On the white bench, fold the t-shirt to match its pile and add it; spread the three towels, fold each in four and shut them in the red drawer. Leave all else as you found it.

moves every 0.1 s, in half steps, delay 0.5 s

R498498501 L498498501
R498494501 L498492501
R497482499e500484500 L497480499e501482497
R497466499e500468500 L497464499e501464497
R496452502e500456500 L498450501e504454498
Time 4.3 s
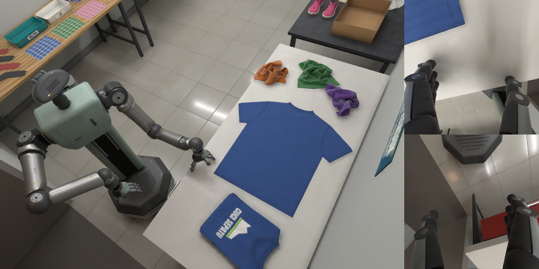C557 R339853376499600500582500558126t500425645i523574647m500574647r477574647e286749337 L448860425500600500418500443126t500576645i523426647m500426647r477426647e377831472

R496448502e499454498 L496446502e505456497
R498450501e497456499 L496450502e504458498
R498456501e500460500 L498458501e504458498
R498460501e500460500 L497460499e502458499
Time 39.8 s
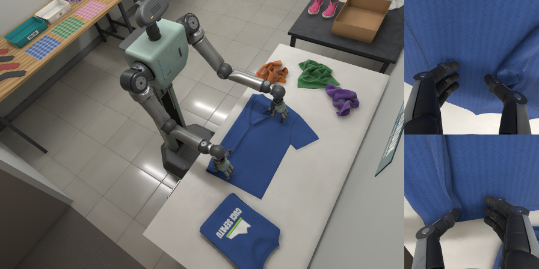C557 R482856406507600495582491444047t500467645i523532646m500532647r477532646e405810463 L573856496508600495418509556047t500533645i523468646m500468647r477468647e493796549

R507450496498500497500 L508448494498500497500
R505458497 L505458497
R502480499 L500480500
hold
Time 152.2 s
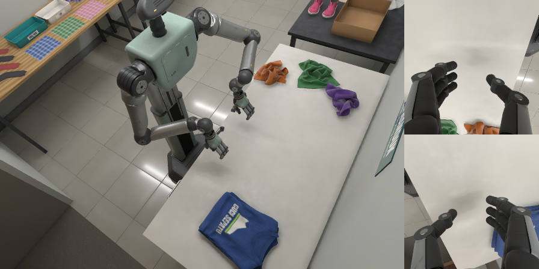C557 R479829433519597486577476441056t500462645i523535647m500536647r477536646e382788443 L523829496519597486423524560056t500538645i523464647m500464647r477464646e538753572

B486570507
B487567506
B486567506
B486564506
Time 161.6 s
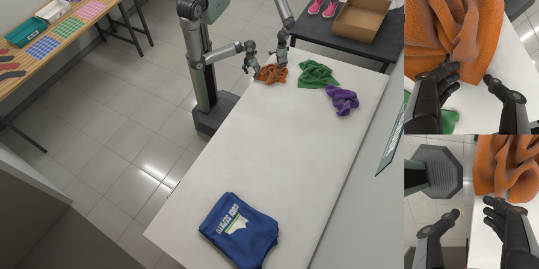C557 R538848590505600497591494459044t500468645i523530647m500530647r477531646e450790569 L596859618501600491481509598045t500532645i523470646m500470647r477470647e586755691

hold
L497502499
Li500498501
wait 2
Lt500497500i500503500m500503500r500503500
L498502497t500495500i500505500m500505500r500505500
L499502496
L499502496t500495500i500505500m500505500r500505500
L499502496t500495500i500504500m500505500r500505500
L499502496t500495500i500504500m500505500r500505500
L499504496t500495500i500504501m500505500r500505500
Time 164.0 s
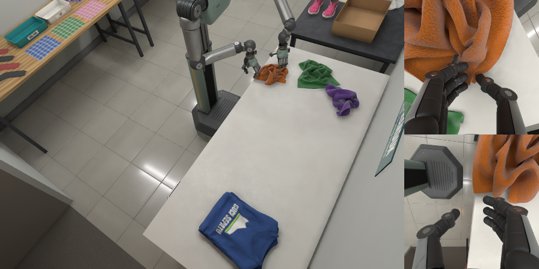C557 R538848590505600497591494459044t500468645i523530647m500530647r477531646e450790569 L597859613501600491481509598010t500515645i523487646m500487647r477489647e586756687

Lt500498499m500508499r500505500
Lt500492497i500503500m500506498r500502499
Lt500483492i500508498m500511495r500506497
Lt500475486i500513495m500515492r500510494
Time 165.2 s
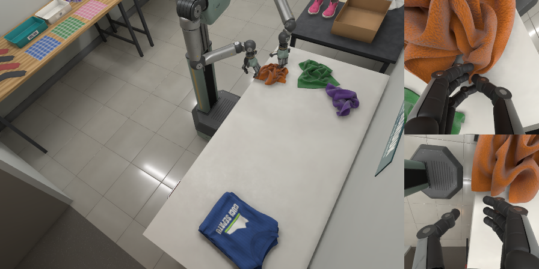C557 R538848590505600497591494459044t500468645i523530647m500530647r477531646e450790569 L597859613501600491481509598002t500507645i523496644m500488648r477508641e586756686

L499462506492486495500
L499462506493484497500i500505498
L502464506494480499500
L502468506496478498500
L502472506495478496500
L501474504496478498500m500521491
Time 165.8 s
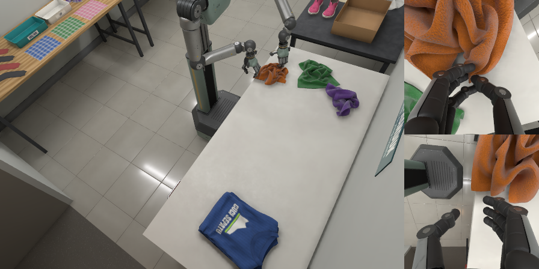C557 R538848590505600497591494459044t500468645i523530647m500530647r477531646e450790569 L597854614504599488475513596002t500507644i523498643m500487648r477508641e586755691

L501480504496478498500
L499486503496480498500
L498492504496484498500
L501494502497488499500m500522491
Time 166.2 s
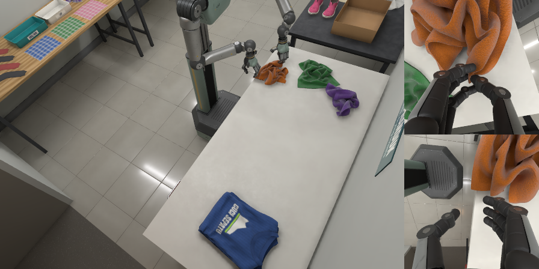C557 R538848590505600497591494459044t500468645i523530647m500530647r477531646e450790569 L598847615508599485461517590001t500506644i523499643m500487649r477508641e586753697

L501496502499492498500
L498498501
hold
hold
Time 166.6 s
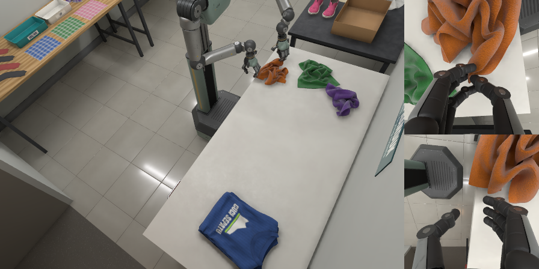C557 R538848590505600497591494459044t500468645i523530647m500530647r477531646e450790569 L598844616511598483448521583001t500505644i523499643m500486649r477508641e585752700

hold
hold
R494500509498500497500
R489502517497500492500
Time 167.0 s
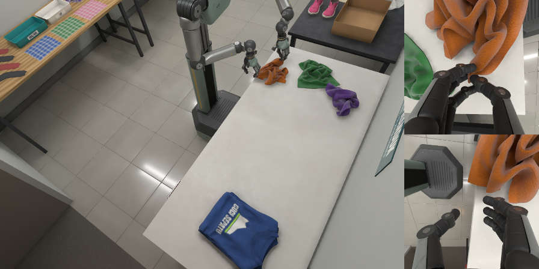C557 R538848590505600497591494459044t500468645i523530647m500530647r477531646e450790569 L599844617512598483446521581001t500505644i523500643m500486649r477508641e585752701

R488504522495502489500
R489504527494504487500
R490506525493504486500
R491510527493502486500
R494512528492502484500
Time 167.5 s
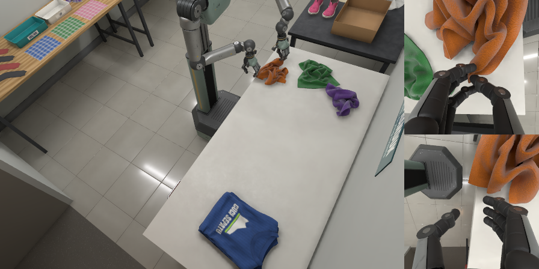C557 R537848592509600496591490459044t500468645i523530647m500530647r477531646e449790567 L599844617512598483446521581001t500505644i523500643m500486649r477508641e585752701

R496512527492504481500
R499512524492504481500
R501516523492504481500
R503516522492504481500 L497498499
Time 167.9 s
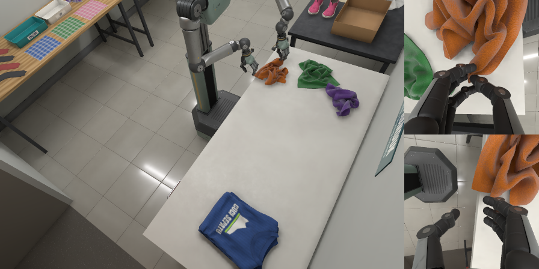C557 R536850598519598490588478458044t500468645i523530647m500530647r477531646e450789559 L599844617512598483446521581001t500505644i523500643m500486649r477508641e585752701

R504516521491504482500
R507516517491504482500
R512518514491506482500
R518518510492506484500
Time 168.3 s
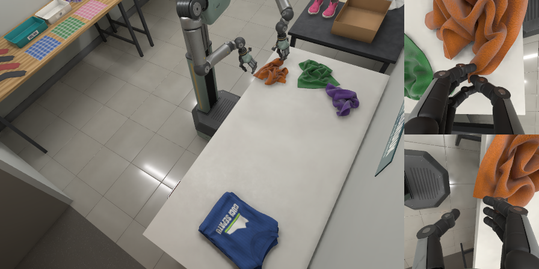C557 R536853602530594484583465457044t500468645i523530647m500530647r477531646e461786550 L599844617512598483446521581001t500505644i523500643m500486649r477508641e585752701

R521518503491506487500
R518520498492504488500
R516520495496502491500
R512522492497502495500
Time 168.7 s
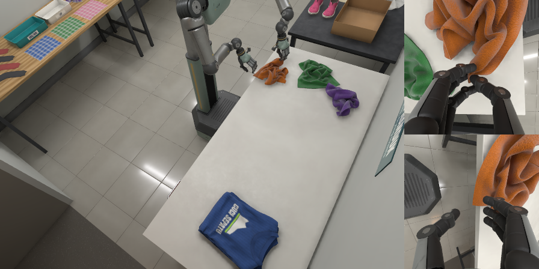C557 R539857605543587476576451457044t500468645i523530647m500530647r477531646e475784550 L599844616512598483446521581001t500505644i523500643m500486649r477508641e585752701

R511520491
R506512494
hold
hold
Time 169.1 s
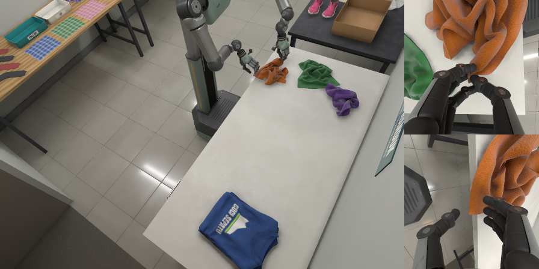C557 R544862605550581469569442457044t500468645i523530647m500530647r477531646e479784556 L599844617512598483446521581001t500505644i523500643m500486649r477508641e585752701

hold
hold
Rt500502500i500498500m500498500r500499500
R499496498t500505500i500495500m500495500r500496500
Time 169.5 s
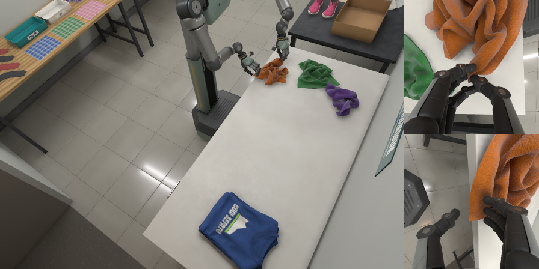C557 R546864604550581469569441457044t500468645i523530647m500530647r477531646e477785557 L599844616512598483446521581001t500505644i523500643m500486649r477508641e585752701

hold
R499496498t500505500i500495500m500495500r500496500
R499494498t500505500i500495500m500495500r500496500
Rt500505500i500495500m500495500r500496500
R498496501t500505500i500495500m500495500r500496500
R498494501t500505500i500495500m500495500r500496500
R499494498t500505500i500495500m500495500r500496500
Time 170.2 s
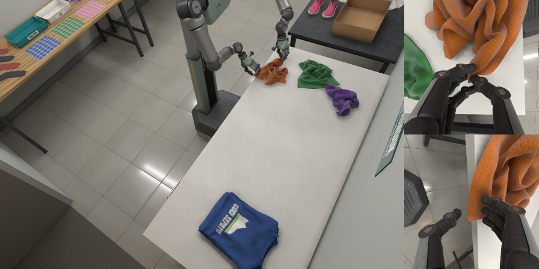C557 R546864604550581469569441457036t500472645i523525647m500526647r477527646e477785557 L599844617512598483446521581001t500505644i523500643m500486649r477508641e585752701

R499496498t500505500i500495500m500495500r500496500
R499496498t500505500i500495500m500495500r500496500
Rt500505500i500495500m500495500r500496500
R499496498t500505500i500495500m500495500r500496500
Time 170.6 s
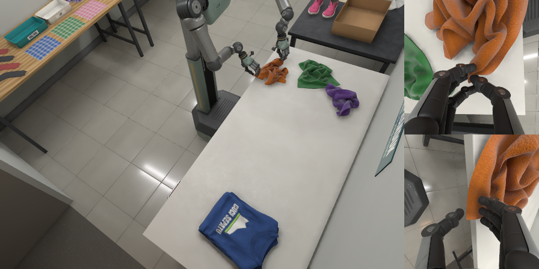C557 R546863604550581469569441457023t500478645i523519647m500519647r477522646e478785557 L599844617512598483446521581001t500505644i523500643m500486649r477508641e585752701

R501496497t500505500i500495500m500495500r500496500
Rt500505500i500495500m500495500r500496500
Rt500505500i500495500m500495500r500496500
Rt500505500i500495500m500494500r500496500
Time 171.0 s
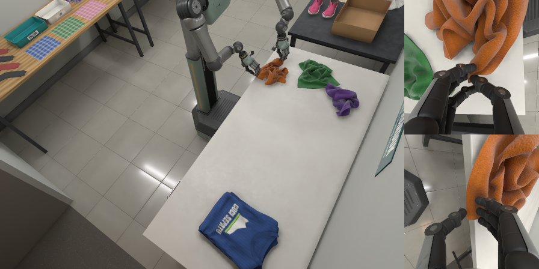C557 R546862603550581469569441457013t500483645i523513647m500514647r477518646e478784556 L599844617512598483446521581001t500505644i523500643m500486649r477508641e585752701

R498500501t500505500i500495500m500494500r500496500
R500500500t500505500i500494500m500494500r500496500
Rt500505500i500494500m500494499r500496500
Rt500506500r500496501
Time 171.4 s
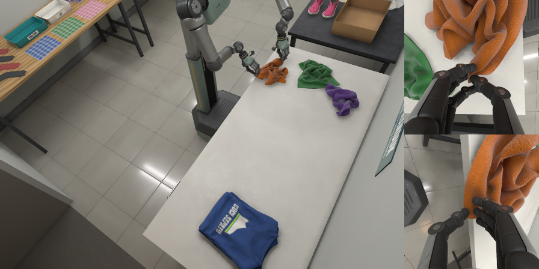C557 R547862603550581469569441457002t500489645i523508647m500508647r477513646e478784556 L599844617512598483446521581001t500505644i523500643m500486649r477508641e585752701

R497500499t500506499r500496500
Rt500507499r500495500
Rr500494499
R499500498r500495500
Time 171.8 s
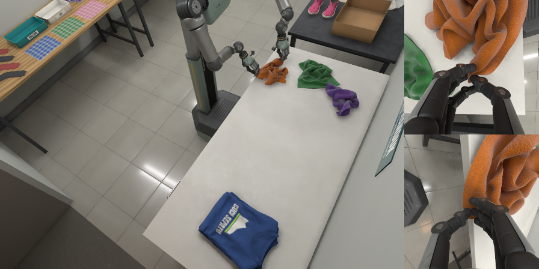C557 R547862603550581469569441457000t500491646i523503647m500505648r477509646e478784556 L599844617512598483446521581001t500505644i523500643m500486649r477508641e585752701

Rt500508497i500498499m500493497r500498499
Rt500516491i500493496m500487494r500495497
Rt500524486i500489494m500482492r500491495
Rt500526484i500489494m500480491r500490495
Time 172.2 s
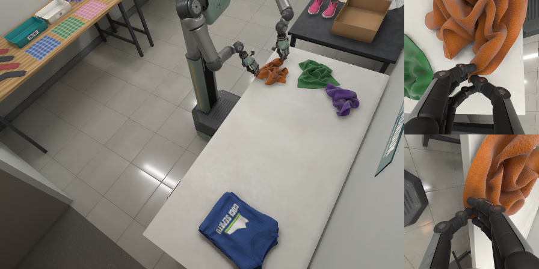C557 R547862603550581469569441457000t500493647i523500647m500506649r477505647e478784556 L599844617512598483446521581001t500505644i523500643m500486649r477508641e585752701

hold
Rt500521486i500497498
R497496499t500518488i500501500m500481492r500500499
R494488502t500503495i500514504m500491494r500512503
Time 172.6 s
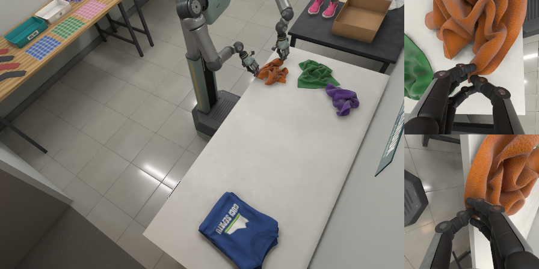C557 R547863603550581469569441457000t500498645i523493643m500509649r477497643e478784556 L599844617512598483446521581001t500505644i523500643m500486649r477508641e585752701

R492480503t500484500i500529506m500508498r500528505
R493480504502500503500t500470502i500539506m500519497r500531506
R495482503503500505500i500531503
R494486502505500508500t500476502i500520501m500515499r500519501
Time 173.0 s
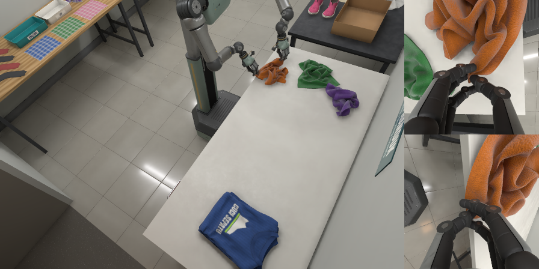C557 R547862603550581469569441457000t500501643i523489640m500511650r477493641e478784556 L599844616512598483446521581001t500505644i523500643m500486649r477508641e585752701

R494486502508500509500
R493488500507500510500t500492500
R494490502507500510500i500502500r500503500
R497490502508500512500
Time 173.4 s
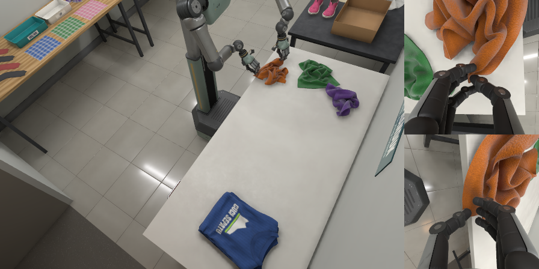C557 R546858604547583470571444456032t500477645i523525647m500527647r477522647e479784555 L599844616512598483446521581001t500505644i523500643m500486649r477508641e585752701

R497492499508500512500
R497494499507500510500
R494496499505500508500
R497496499504500507500
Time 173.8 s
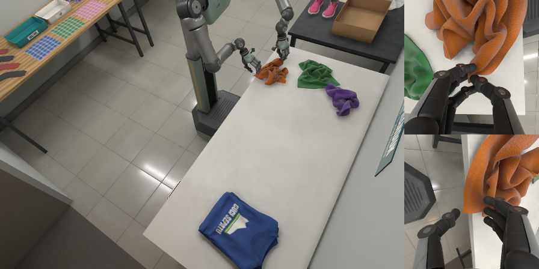C557 R545856604541587474574451454046t500467645i523531647m500531647r477532647e474785553 L599844616512598483446521581001t500505644i523500643m500486649r477508641e585752701

R499498498503500505500
hold
hold
R496502501498502497500m500501500
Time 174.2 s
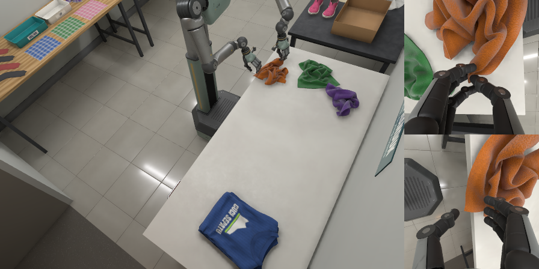C557 R545855604534592479578460451047t500467645i523531647m500531647r477532647e468786555 L599844617512598483446521581001t500505644i523500643m500486649r477508641e585752701

R497504502496502493500t500496500i500504500m500504500r500504500
R499506503495502489500
R498508501494502487500
R498510501491502487500m500502500
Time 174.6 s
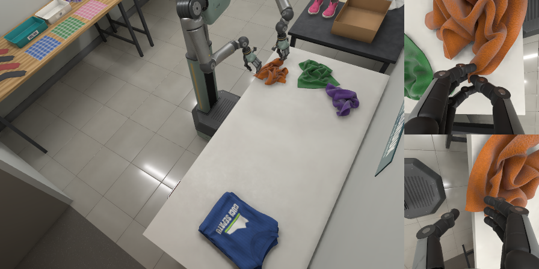C557 R545855604532593480579463451047t500467645i523531647m500531647r477532647e466787556 L599844617512598483446521581001t500505644i523500643m500486649r477508641e585752701

R500512500490502485500
R502514499490502485500
R500516500490502485500
R499518498490502485500e530494516
